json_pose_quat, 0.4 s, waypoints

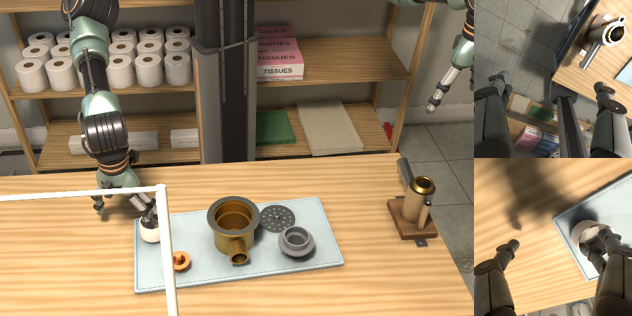R 372 -527 53, 0 0 -100, 74 67 0, 108, tips 0 -63 146, 12 76 145, -12 48 147. L 590 192 241, 0 0 -100, 0 -100 0, 126, tips 0 75 145, 12 -74 147, -12 -74 147. Camera 1123 -680 861, -65 38 -66, 51 86 -1
{"right": {"position": [0.372, -0.527, 0.053], "rotation": [0.001, -0.408, -0.913, 0.000], "gripper": 0.108, "thumb": [0.000, -0.063, 0.146], "index": [0.012, 0.076, 0.145], "middle": [-0.012, 0.048, 0.147]}, "left": {"position": [0.590, 0.192, 0.241], "rotation": [0.001, -1.000, 0.000, 0.001], "gripper": 0.126, "thumb": [0.000, 0.075, 0.145], "index": [0.012, -0.074, 0.147], "middle": [-0.012, -0.074, 0.147]}}

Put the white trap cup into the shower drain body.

{"right": {"position": [0.385, -0.497, 0.119], "rotation": [0.001, -0.458, -0.889, 0.000], "gripper": 0.109, "index": [0.012, 0.084, 0.141], "middle": [-0.012, 0.041, 0.147]}, "left": {"position": [0.590, 0.193, 0.241], "rotation": [0.000, -1.000, 0.000, 0.001]}}
